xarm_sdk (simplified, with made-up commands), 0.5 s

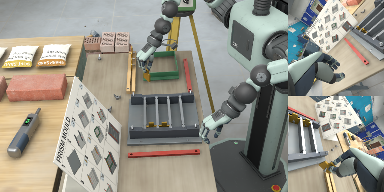R 504 -138 141, 2 -2 -100, 98 18 2, 0, tips 13 30 104, 14 44 105, 5 38 52, -8 36 47. L 466 330 148, 1 0 -100, -98 19 -1, 22, tips 13 -22 105, 17 -57 105, 3 -56 105, -11 -57 102. Base. Camera 996 1094 1065, -28 -73 -63, -92 40 -5
right.set_servo_cartesian([503.8, -138.1, 141.5, 178.9, 1.1, 100.3])
right.set_gripper_position(0)
right.move_thumb(13.0, 30.1, 104.3)
right.move_index(13.9, 43.7, 105.3)
right.move_middle(5.4, 38.2, 52.4)
right.move_ring(-8.3, 35.9, 47.1)
left.set_servo_cartesian([466.3, 329.8, 148.2, -179.5, 0.0, -100.8])
left.set_gripper_position(229)
left.move_thumb(12.6, -22.3, 104.6)
left.move_index(17.4, -56.8, 105.4)
left.move_middle(3.4, -56.4, 105.4)
left.move_ring(-10.8, -57.2, 102.2)
base.move(0.0, 0.0, 0.0)

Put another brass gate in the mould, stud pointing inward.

right.set_servo_cartesian([502.1, -25.2, 140.8, 178.4, 0.6, 121.9])
right.move_thumb(13.9, 40.2, 100.5)
right.move_index(16.2, 32.5, 101.5)
right.move_middle(5.4, 38.2, 52.2)
right.move_ring(-8.3, 35.5, 47.1)
left.set_servo_cartesian([466.7, 329.8, 148.0, -179.5, 0.0, -100.8])
left.set_gripper_position(227)
left.move_thumb(12.4, -22.3, 104.6)
left.move_middle(3.2, -56.0, 105.4)
left.move_ring(-10.8, -57.1, 102.2)
